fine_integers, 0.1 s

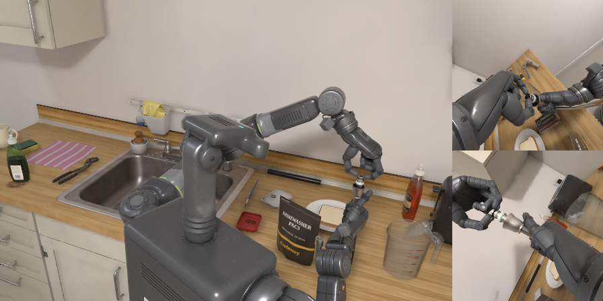R 518 -42 243, 55 80 26, 81 -58 7, 0, tips 64 97 78, 23 43 57, 5 43 52, -12 41 46, -28 38 49. L 497 -90 331, 0 -3 -100, -28 96 -3, 3, tips 18 -34 106, 18 -60 108, 7 -44 68, -10 -41 60, -21 -40 55. Base. Camera -418 -475 865, 64 62 -45, 70 -71 2
51753,-4196,24345,-13699,-7824,-18548,0,6378,9657,7840,2275,4320,5705,544,4257,5163,-1211,4138,4628,-2818,3839,4896,49696,-8999,33120,4376,-31039,483,332,1753,-3372,10642,1830,-6050,10791,683,-4357,6760,-1019,-4117,6043,-2124,-4032,5453,0,0,0

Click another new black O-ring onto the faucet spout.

51767,-4205,24296,-13797,-7843,-18464,0,6454,9544,7946,2287,4494,5585,522,4550,5220,-1207,4338,4575,-2845,3984,4818,49648,-9078,33097,5457,-30868,474,50,1748,-3593,10625,1839,-5662,10582,681,-4357,6746,-1028,-4199,5984,-2134,-4030,5520,6,-5,-5
